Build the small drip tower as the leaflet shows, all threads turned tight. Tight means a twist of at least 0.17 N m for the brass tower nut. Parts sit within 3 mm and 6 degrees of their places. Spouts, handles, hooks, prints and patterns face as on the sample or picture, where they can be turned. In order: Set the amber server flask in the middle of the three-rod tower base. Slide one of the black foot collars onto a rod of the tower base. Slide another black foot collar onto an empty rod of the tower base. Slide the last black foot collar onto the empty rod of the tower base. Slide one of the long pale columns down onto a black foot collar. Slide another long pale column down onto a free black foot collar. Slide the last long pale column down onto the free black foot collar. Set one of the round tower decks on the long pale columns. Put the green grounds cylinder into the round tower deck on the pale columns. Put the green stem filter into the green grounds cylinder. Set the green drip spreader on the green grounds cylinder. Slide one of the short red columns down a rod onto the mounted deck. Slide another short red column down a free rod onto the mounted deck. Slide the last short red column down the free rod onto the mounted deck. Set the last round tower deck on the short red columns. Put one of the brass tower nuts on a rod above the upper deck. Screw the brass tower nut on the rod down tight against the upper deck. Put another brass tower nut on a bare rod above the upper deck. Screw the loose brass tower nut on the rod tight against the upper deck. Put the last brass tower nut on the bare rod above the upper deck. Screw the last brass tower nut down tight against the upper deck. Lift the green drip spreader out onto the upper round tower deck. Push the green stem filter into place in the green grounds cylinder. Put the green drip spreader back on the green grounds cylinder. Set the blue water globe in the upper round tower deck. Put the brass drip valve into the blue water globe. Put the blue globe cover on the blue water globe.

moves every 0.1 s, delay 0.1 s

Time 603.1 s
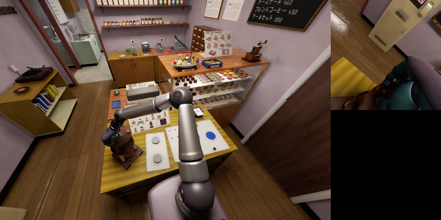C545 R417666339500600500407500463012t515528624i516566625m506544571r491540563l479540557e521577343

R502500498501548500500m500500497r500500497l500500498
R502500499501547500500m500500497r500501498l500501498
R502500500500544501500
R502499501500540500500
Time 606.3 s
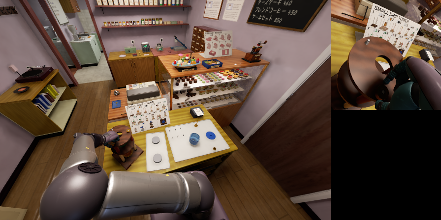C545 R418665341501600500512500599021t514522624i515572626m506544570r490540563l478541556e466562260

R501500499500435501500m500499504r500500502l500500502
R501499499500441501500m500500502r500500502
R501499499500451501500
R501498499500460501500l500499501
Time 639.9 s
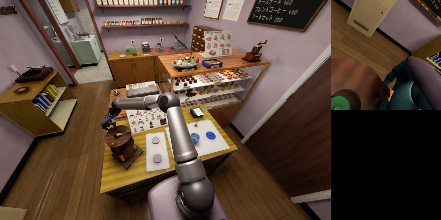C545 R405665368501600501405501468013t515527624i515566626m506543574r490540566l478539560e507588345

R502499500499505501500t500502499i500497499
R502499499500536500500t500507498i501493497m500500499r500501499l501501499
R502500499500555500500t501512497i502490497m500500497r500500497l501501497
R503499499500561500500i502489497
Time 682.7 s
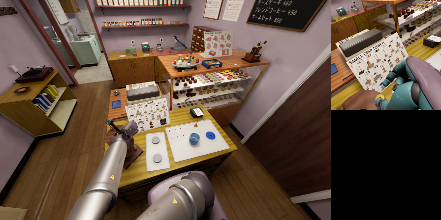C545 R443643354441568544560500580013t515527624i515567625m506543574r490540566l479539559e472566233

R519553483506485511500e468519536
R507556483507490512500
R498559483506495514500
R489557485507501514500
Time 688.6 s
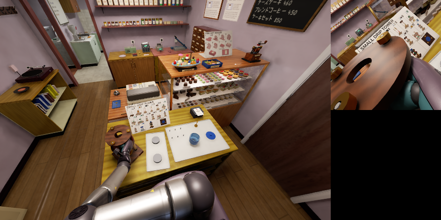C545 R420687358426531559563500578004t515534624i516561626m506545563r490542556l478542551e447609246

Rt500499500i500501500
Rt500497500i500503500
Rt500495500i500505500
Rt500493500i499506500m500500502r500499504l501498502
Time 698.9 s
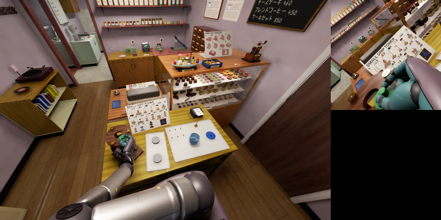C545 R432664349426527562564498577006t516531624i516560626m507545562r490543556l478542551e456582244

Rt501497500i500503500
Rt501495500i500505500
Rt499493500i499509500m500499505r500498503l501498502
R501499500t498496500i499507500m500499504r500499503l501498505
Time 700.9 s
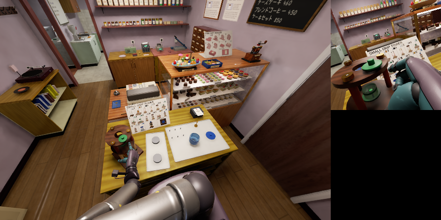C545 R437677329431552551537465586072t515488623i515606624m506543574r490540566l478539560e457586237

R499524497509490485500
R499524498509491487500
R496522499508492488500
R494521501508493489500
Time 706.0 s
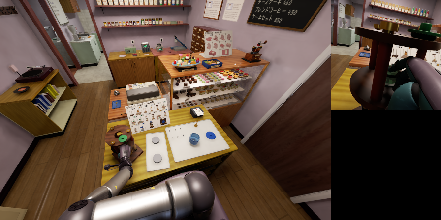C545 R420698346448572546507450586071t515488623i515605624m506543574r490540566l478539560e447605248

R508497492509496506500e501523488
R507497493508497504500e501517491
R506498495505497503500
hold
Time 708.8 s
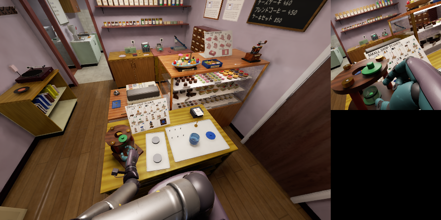C545 R437670331429545555549475584014t515526624i516567625m506544574r490540566l479539559e459580239

R502484520496508515500t500503500i500498500m500499500l500500499
R502486524497507515500t500497501i500504501m500500502r500500501l500500501
R502488525497506514500i499502501
R502490523498505513500
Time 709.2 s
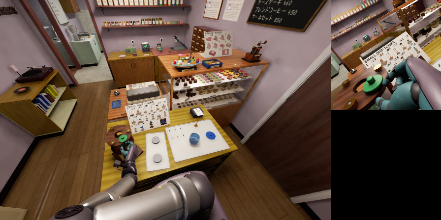C545 R437666337428536559558486580014t515527624i516568625m506543574r490540566l479539559e459577243

R502492519498505511500
R502494515499504508500
R501496509499502505500
hold
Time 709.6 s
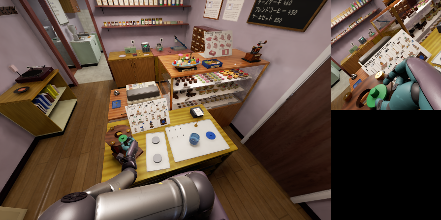C545 R438663344427528562564496577016t515525624i515570626m506543574r490540566l479539559e458576248

R501499501500500501500
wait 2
R499500501
R497501503
R494502506
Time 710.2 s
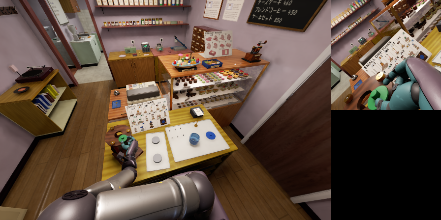C545 R437663345427527562564496577016t515525624i515570626m506543574r490540566l479539559e458576249

R491502508e495507502
R490502509
R491502509
R493502507
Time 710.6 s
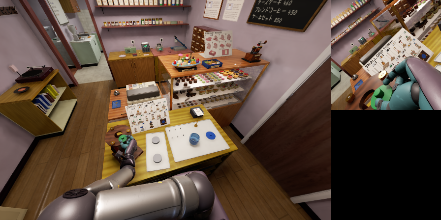C545 R434664347427527562564496577016t515525624i515570626m506543574r490540566l479539559e457578250

R495500505
hold
hold
hold
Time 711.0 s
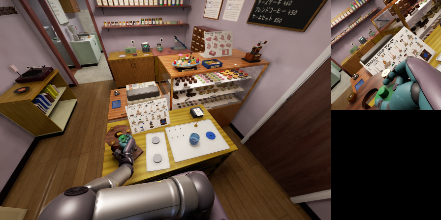C545 R432664349427527562564496577016t515525624i515570626m506543574r490540566l479539559e456579251

Rt500505500i500493500
hold
Rt500505500i501492499
Rt500504500i501492499
Rt500504500
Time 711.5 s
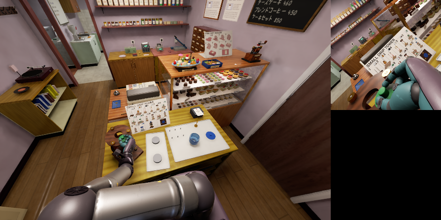C545 R432664349427527562564496577008t515530624i515563626m506543575r490540566l479539559e456578251

Rt500500499i500499500
Rt500505498i500496498m500500499
Rt500509497i501492497m500500497r500500497l500500498
Rt501512497i502490496l501500497
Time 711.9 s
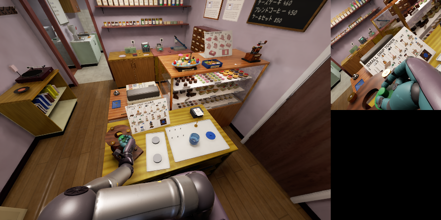C545 R432664349427527562564496577006t515530624i516560625m506544574r490540566l479539559e456578251

R503497499m500500497r500500497
R505495497m500500497r500500497l501501497
R509492493m500500497r500500497
R515491489t501510497m500500497l500500498
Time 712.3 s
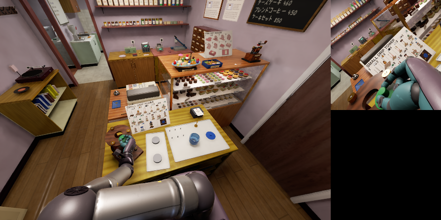C545 R432664349427528562564496577005t515532624i516560625m506544571r490540562l479539556e456578251

R521493483m500500497r500500497l500500498
R527497480
R528505478m500500497r500501497l500501498
R526514480e497513486
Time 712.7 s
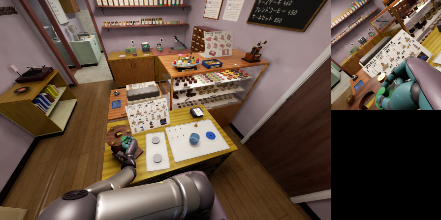C545 R438661344427528562564496577005t515532624i516560625m506544567r490540559l479540553e459574249

R520524485i501490497m500500497l500501498e489525488
R514531490m500500497r499501499e484534492
R506535496e482538498
R500536502
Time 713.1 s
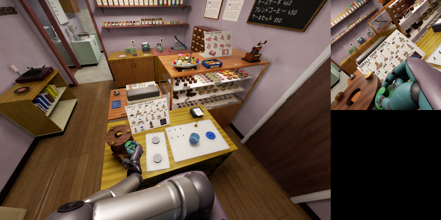C545 R445668338427527562564496577005t515532624i516560625m507544564r490541557l478541551e456581245

R494531507m500501499r500502499l500501500
R490525509
R489516510
R490510509
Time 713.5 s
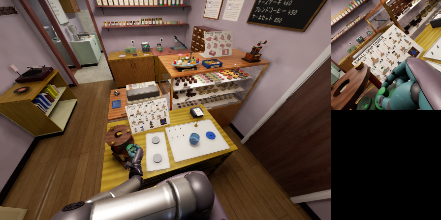C545 R444679340427527562564496577005t515532624i516560625m507545562r490543556l478542551e451592246

R494504506
hold
hold
hold
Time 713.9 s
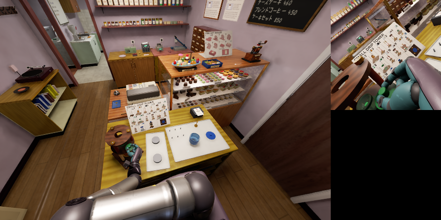C545 R441682342427527562564496577006t515532624i516560625m507545562r490543556l478542551e450595248

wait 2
R497500503501500501500
R493500506501500502500
R487501512502500503500
R483502515503500504500
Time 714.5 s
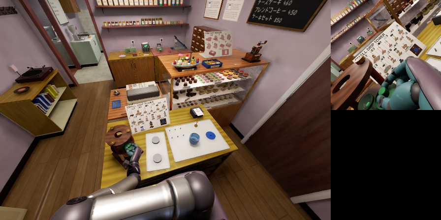C545 R439682344426526563564497577006t515532624i516560625m507545562r490543556l478542551e449596250

R479503518504500504500e494516507
R477503519504500504500
R477502519503499504500
R479502518502499504500
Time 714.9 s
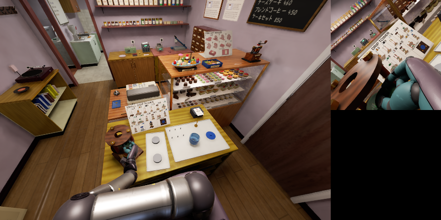C545 R432682349425520564564496577006t515532624i516560625m507545562r490543556l478542551e447600252

R481502517502500503500
R482502515
R485501513
R488501510
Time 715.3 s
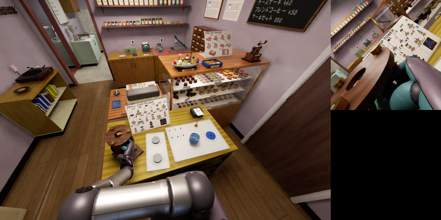C545 R425683355425516564564496577006t515532624i516560625m507545562r490543556l478542551e446603256

R491502507499500499500
R494502505
R496502503498500498500
R498502502497500497500
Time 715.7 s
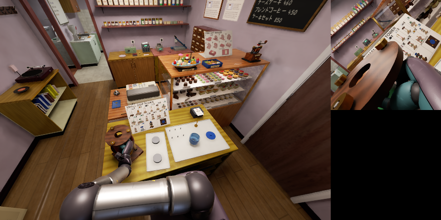C545 R421684358425517564564497576006t515532624i516560625m507545562r490543556l478542551e445604259

R500503501496500496500
R501504500496500496500
R501504500497500496500
R501504500497500497500
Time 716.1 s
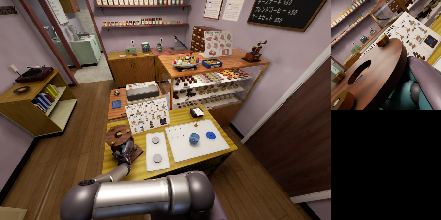C545 R421686358426523563564497577006t515532624i516560625m507545562r490543556l478542551e446602260

R501503500498500497500e500500498
Rt501507498i501492498
R501500499t500502499i500497499
Rt500499500i500501500
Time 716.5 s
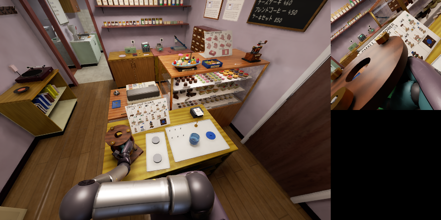C545 R421687359427527562564497577006t515532624i516560625m507545562r490543556l478542551e446602260

Rt500497500i500503500
Rt500496500i500505500
hold
Ri500504500m500499503r500498502l500499502
Rm500498507r500497504l500499503
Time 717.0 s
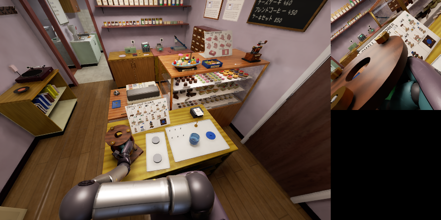C545 R420687358427527562564496577013t515527624i516565625m507545562r490543556l478542551e446602260

Rm500499509r500498507l501498505
R503499498i499501500m500499507l500499503
R505499497m500500505r500500504
R508499494t500499500r500500502l501499503
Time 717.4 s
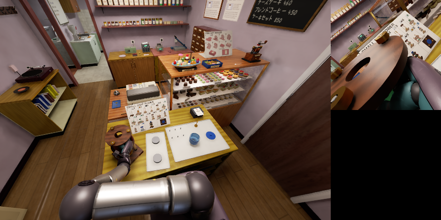C545 R421687358427527562564496577013t515527624i515567625m507543571r490541563l478540556e446602260

R511499492r500500502
R514498489m499501501r500500502l501499503
R517497487r500500502
R520497484l500500501
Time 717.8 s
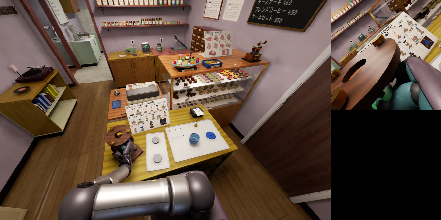C545 R423687356427527562564496577014t515526624i515568625m507543573r490540565l479539558e446601258

R523497482t500500501m500500501
R525497480
R527496479
R527496479e504497483
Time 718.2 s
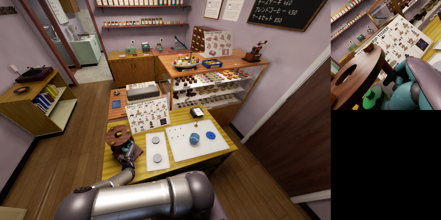C545 R430686350427527562564497577015t515526624i515568625m506543574r490540566l479539559e447600255

R526497480
R521497484
R516498488
R510498493
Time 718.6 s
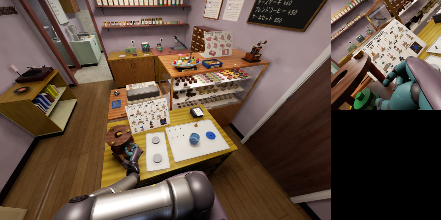C545 R439685343427527562564496577014t515526625i515568625m506543574r490540566l479539559e448598249

hold
hold
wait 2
Rt500496500i501506501m500500504
Rt500484502i500518502m499504521
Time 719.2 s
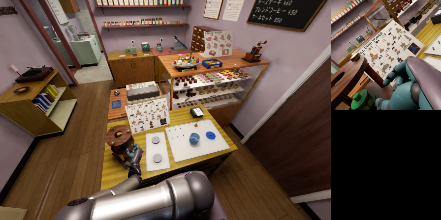C545 R441685342427527562564496577014t515526625i515568625m506543574r490540566l479539559e448598249

Rt500471501i505529501m498526543
Rt500467498i505530498m499549546
Rt500476496i504520497m499557529
Ri505510498m502536509
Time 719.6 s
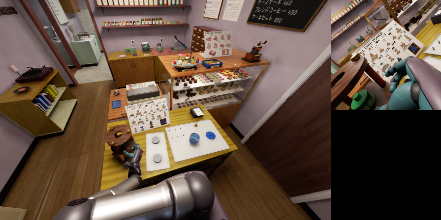C545 R441685342427527562564496577077t515495625i519600626m504576623r490540566l479539559e448598249

Rm502520500
hold
hold
hold
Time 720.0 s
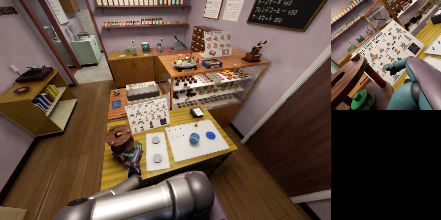C545 R441685342427527562564496577096t515488623i523604625m506606626r490540566l479539559e448598249

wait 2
R510499503498501498500
R521499507495502495500
R536498513492503491500e501483513
R547498517489504488500e502480519
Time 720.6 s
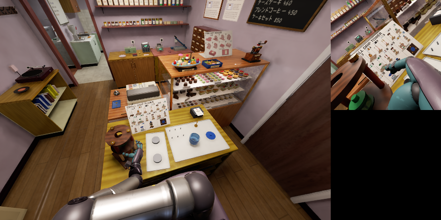C545 R445685343428531562565497576096t515488623i523604625m506606626r490540566l479539559e449596251

R555497521487506486500e504476527
R560498523486507485500e504474533
R562498524485507485500e506472541
R564499525484507485500e508472546
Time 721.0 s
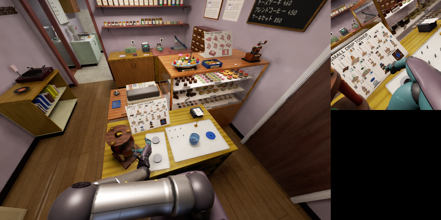C545 R460685349437549561569497573096t515488623i523604625m506606626r490540566l479539559e449590258

R564500525483508485500
R564501525483508485500
R563501525483508485500
R563502525483508486500
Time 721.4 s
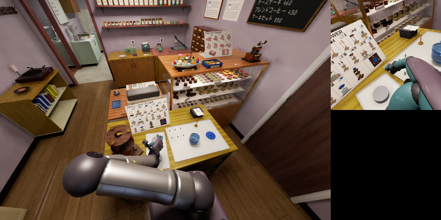C545 R482686357453569554574498567096t515488623i523604625m506606626r490540566l479539559e453581275

R564502525483508487500
R564503524484508488500
R564504524484507488500
R564505523484507489500
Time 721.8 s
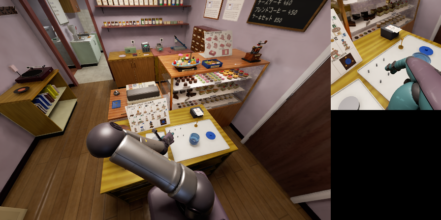C545 R503688365469585542580499560096t515488623i523604625m506606626r490540566l479539559e462573294

R564506522484506489500
R565507522485506490500
R565508521486505491500
R565510521486504492500
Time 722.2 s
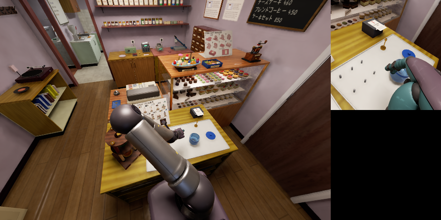C545 R525691373483595527584499555096t515488623i523604625m506606626r490540566l479539559e473570311

R565513520487503493500
R564515519488502493500
R563520517490501494500
R559524515491500494500
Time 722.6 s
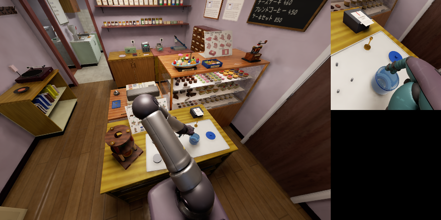C545 R547695379493599512586500551096t515488623i523604625m506606626r490540566l479539559e486573327

R551528513493499496500
R542529511494499496500
R529527507496498498500
R518521504
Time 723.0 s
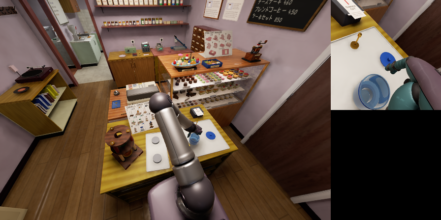C545 R565704384498600502585500552096t515488623i523604625m506606626r490540566l479539559e499581340

R508513501499499499500
hold
hold
hold
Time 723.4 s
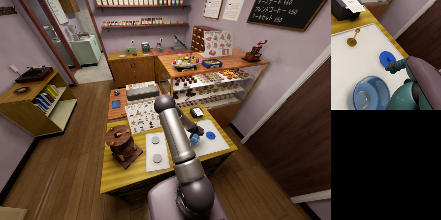C545 R569710385500600500585500553096t515488623i523604625m506606626r490540566l479539559e502587344

hold
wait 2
R500499498
hold
hold
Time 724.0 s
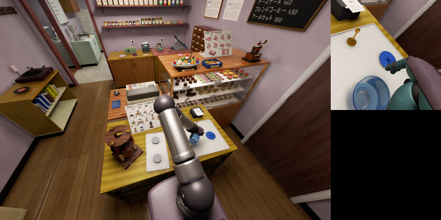C545 R569710384500600500585500553096t515488623i523604625m506606626r490540566l479539559e502587344

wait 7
R500505499
R500511499
R500518499
R500521500
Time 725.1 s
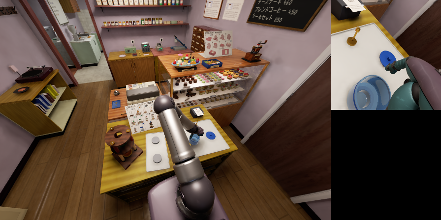C545 R569711385500600500585500553096t515488623i523604625m506606626r490540566l479539559e501588344

R501523500
R501521500
R501517499
R501512499
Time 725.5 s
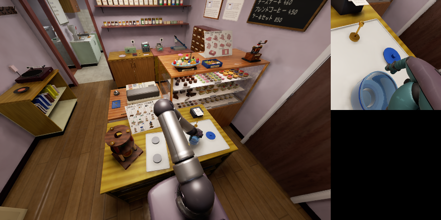C545 R569719385500600500585500553096t515488623i523604625m506606626r490540566l479539559e501597347

R500506499
hold
hold
Rt500510502i500495501m500495500
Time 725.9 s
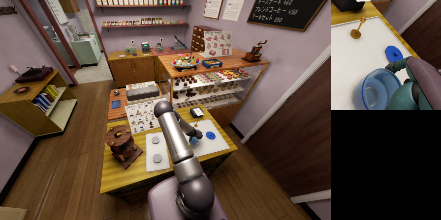C545 R569722385500600500585500553096t515488623i523604625m506606626r490540566l479539559e501598347

Ri500495501
Rt500509501i500501500
Rt500501501m500496500
Rm500496500
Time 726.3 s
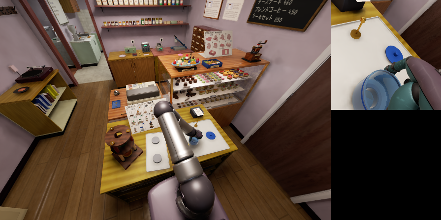C545 R569722385500600500585500553092t515494624i523601626m506601626r490540566l479539559e501598347

Rm500496500
Rt501500500m500495500
Rt500499500m500495500
Rt500504501i500499500m500499500
